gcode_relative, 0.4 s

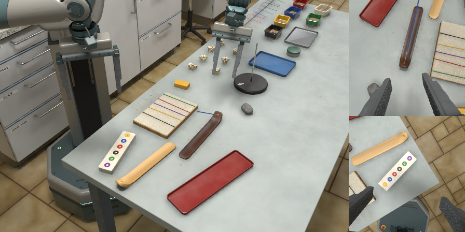R 614 54 259, 0 0 -100, 0 -100 0, 128. L 496 503 169, 29 -23 -93, -46 -89 8, 59. Camera 1474 62 863, -74 20 -65, 26 97 0

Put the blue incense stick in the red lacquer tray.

T2 G91 G1 X21.6 Y-5.8 Z-48.5 A-3.1 B-9.2 C-11.3 S24.0
